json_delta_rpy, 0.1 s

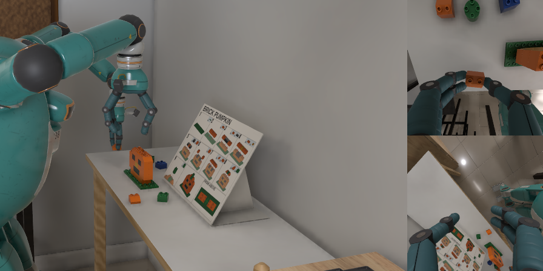R 338 -307 326, 1 1 -100, -92 39 -1, 56, tips 0 -37 146, 12 36 147, -12 36 147. L 344 388 82, 0 0 -100, 12 -99 0, 27, tips 0 22 145, 12 -22 146, -12 -23 146. Base. Camera 234 -1679 681, 20 94 -26, 98 -19 4

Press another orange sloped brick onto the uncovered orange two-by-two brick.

{"left": {"position": {"x": 6.0, "y": -9.0, "z": 4.5}, "rotation": {"roll": -0.1, "pitch": -0.2, "yaw": -7.6}, "grip": 0.10}}
